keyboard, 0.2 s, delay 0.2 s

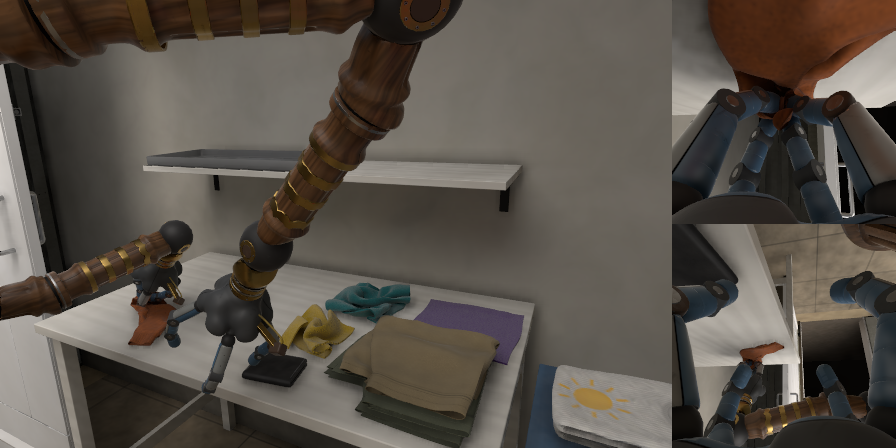R -241 435 764, -45 82 35, -89 -40 -20, 130, tips 0 -75 179, 75 0 179, 0 75 179, -75 0 179. L -557 493 1183, -55 70 45, -6 50 -86, 11, tips 0 16 179, 19 2 179, 5 -14 181, -7 0 182. Base. Camera 545, -1 25 97, 100 3 0

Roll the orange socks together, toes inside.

L> x11
